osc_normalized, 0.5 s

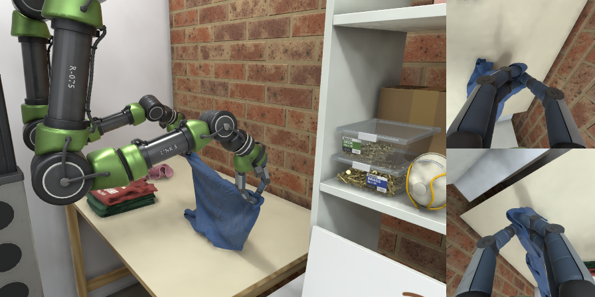R 439 -275 224, 21 5 -98, -91 38 -18, 0, tips 0 -5 146, 12 5 147, -12 5 147. L 533 191 234, 38 0 -92, 90 21 37, 0, tips 0 5 146, 12 -6 147, -12 -4 147. Base. Camera -145 -862 587, 61 75 -27, 77 -63 0

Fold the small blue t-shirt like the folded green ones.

[0.387, -0.005, -0.358, 0.000, -0.065, 0.001, 0.99, 0.000, 0.000, 0.000, 0.000, 0.000, 0.000, 0.000, 0.000, 0.000, 0.423, -0.017, -0.381, -0.002, -0.061, 0.001, 1.00, 0.000, 0.000, 0.000, 0.000, 0.000, 0.000, 0.000, 0.000, 0.000, 0.000, 0.000, 0.000]
